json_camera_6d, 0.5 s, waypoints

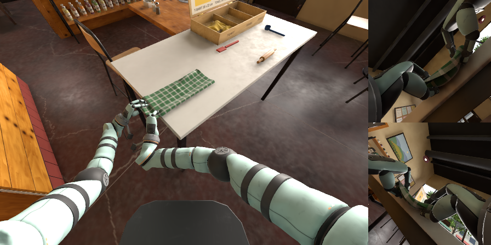R -130 -37 630, 9 -50 86, 4 -86 -51, 1, tips 14 27 104, 21 38 104, 3 42 107. L -185 -89 666, 75 -43 50, -15 63 76, 0, tips 13 -26 104, 20 -37 104, 4 -38 105. Base. Head 0 46. Camera 1282, 0 -53 -85
{"right": {"position": [-0.130, -0.037, 0.630], "rotation": [-0.995, -0.084, 0.056, 0.045, -0.862, -0.505], "gripper": 0.001, "thumb": [0.014, 0.027, 0.104], "index": [0.021, 0.038, 0.104], "middle": [0.003, 0.042, 0.107]}, "left": {"position": [-0.185, -0.089, 0.666], "rotation": [0.642, 0.650, -0.406, -0.151, 0.626, 0.765], "gripper": 0.000, "thumb": [0.013, -0.026, 0.104], "index": [0.020, -0.037, 0.104], "middle": [0.004, -0.038, 0.105]}, "base": [0.000, 0.000, 0.000], "head": [-0.001, 0.800]}

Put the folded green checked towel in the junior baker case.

{"right": {"position": [-0.132, -0.044, 0.618], "rotation": [-0.995, -0.085, 0.053, 0.052, -0.886, -0.461], "gripper": 0.000, "thumb": [0.014, 0.040, 0.100], "index": [0.016, 0.030, 0.100], "middle": [0.004, 0.033, 0.102]}, "left": {"position": [-0.187, -0.098, 0.652], "rotation": [0.642, 0.648, -0.410, -0.184, 0.649, 0.738], "gripper": 0.000, "thumb": [0.014, -0.039, 0.101], "index": [0.016, -0.030, 0.100], "middle": [0.004, -0.033, 0.102]}, "base": [0.000, 0.000, -0.001], "head": [-0.001, 0.800]}
